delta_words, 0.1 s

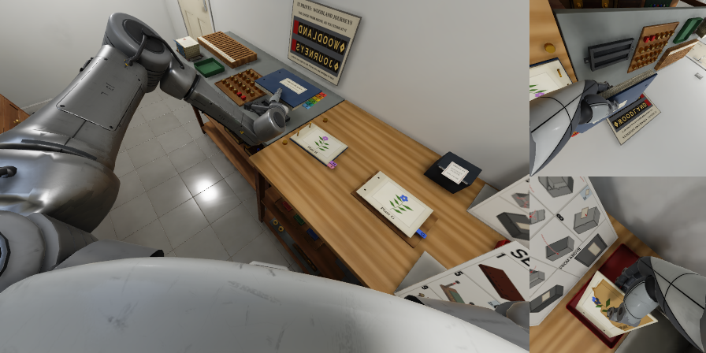R 824 472 -38, -38 71 59, 60 68 -43, 34, tips 14 26 134, 25 76 136, 6 75 135, -12 76 131. L 68 364 641, 29 -47 83, -8 -88 -47, 30, tips 26 -86 118, 32 -127 126, 6 -135 133, -21 -128 127. Base. Head 9 57. Camera 1511, 0 84 54, 100 0 0

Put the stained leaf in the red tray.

R right 2 down 8 near 6 tipnear 4 cw 3 tipright 1 open 1t500500500i500500500m500500500r500501500 L up 2 tipaway 1 close 15t505479478i497529508m500500501r501504501 B500500500
